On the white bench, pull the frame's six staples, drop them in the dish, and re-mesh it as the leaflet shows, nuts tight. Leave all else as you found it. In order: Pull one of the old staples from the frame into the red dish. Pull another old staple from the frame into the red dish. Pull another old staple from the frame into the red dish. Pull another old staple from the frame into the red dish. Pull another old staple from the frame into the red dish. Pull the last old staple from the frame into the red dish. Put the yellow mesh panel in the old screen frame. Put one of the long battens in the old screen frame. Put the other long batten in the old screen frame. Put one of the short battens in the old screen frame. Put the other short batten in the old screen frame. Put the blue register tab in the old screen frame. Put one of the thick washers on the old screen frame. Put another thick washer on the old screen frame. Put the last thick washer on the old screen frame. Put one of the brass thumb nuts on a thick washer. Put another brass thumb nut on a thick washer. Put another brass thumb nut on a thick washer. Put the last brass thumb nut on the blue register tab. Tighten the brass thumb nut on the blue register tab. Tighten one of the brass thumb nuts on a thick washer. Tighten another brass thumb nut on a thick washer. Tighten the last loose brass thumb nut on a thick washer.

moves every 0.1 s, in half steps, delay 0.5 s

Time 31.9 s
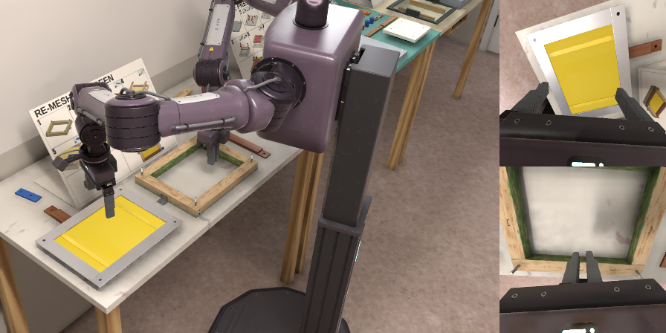C537 R490763605500600499548501588010e504649666 L423743526500600500445500584110e459644468

R504500607e591514536
R504498607e582510525
R505498606
R507500607
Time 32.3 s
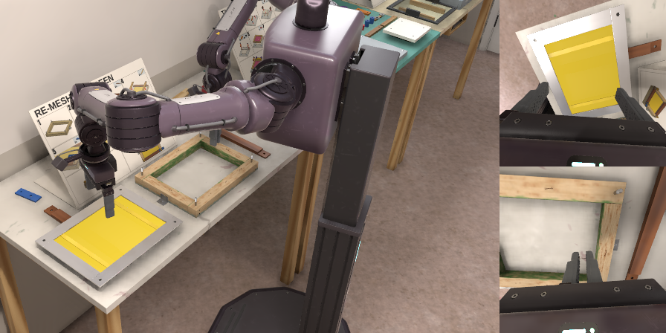C537 R491763629500600499548500588010e527654683 L423743526500600500445500584110e459644468

R504500607
R504498607
R504498607
R505498606
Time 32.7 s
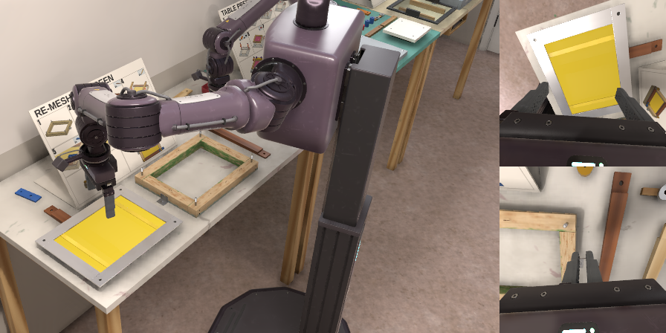C537 R492763653500600499548501588010e547656690 L423743526500600500445500584110e459644468

R505498606
R504498605
R504498605
R504500605
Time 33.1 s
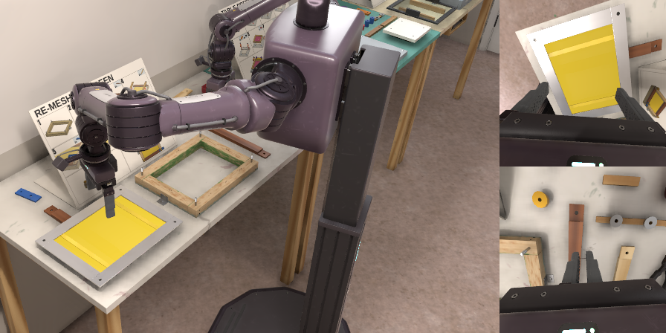C537 R493763677500600499548501588010e556656691 L423743526500600500445500584110e459644468

R505502606
R505504603
R502516586
R504532565
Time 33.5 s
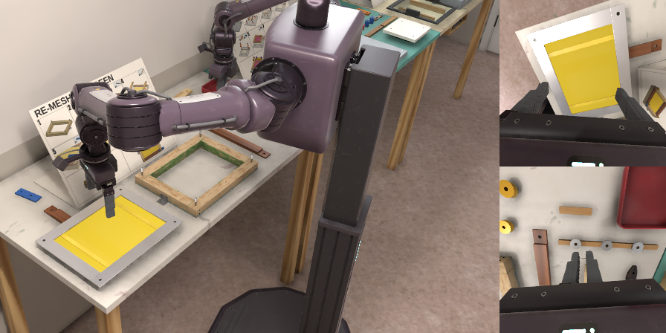C537 R494763701500600499548501588010e557656691 L423743526500600500445500584110e459644468

R503544537
R502544510
R501526499
R503506497
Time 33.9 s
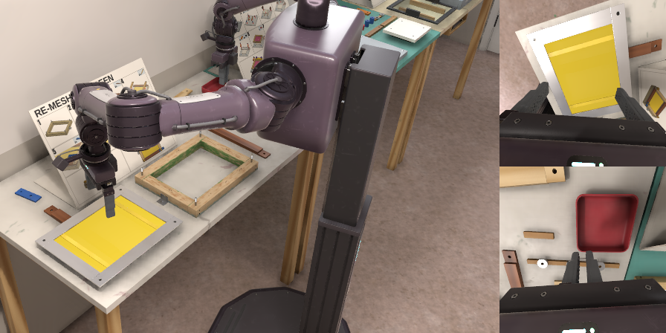C537 R494764725500600499548501588010e548658690 L423743526500600500445500584110e459644468

R503498497
hold
hold
hold
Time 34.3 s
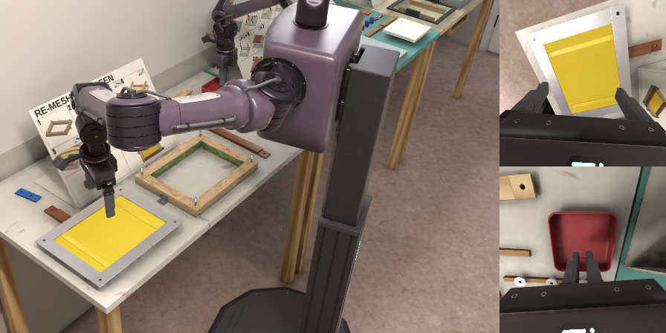C537 R494774732500600499547501588010e542664688 L423743526500600500445500584110e459644468

hold
R501496496
hold
hold
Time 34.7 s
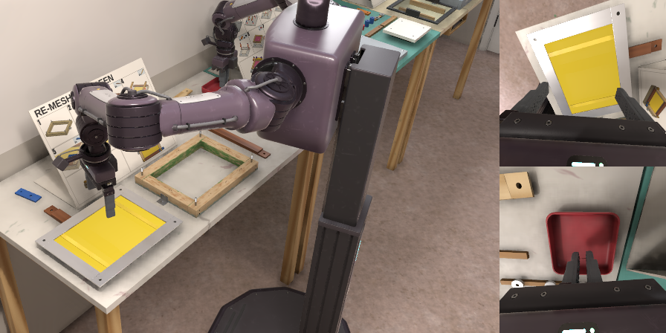C537 R494774732500600500548500588010e542664688 L423743526500600500445500584110e459644468

hold
R503498497500500500512
hold
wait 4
R501482496
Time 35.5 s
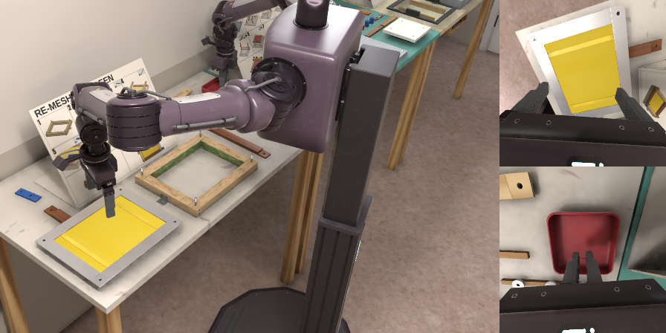C537 R494774731500600499548500588010e542664688 L423743526500600500445500584110e459644468

R501452490
R504438470501502501540
R509444436501506501540
R512462411500506500540
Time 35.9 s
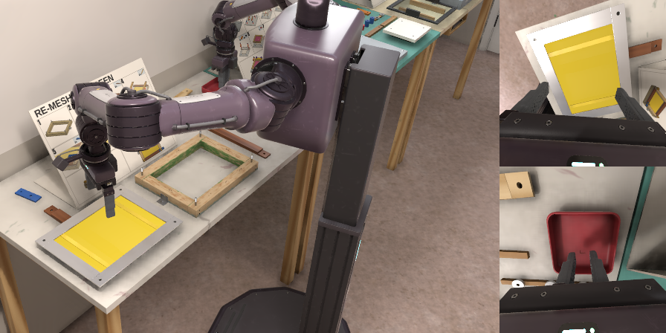C537 R494774731500600499548500588022e542664688 L423743526500600500445500584110e459644468

R512482399499506499540
R513496395499508499540
R513500395500508500540e527496501
R513500395500508500540e518496501
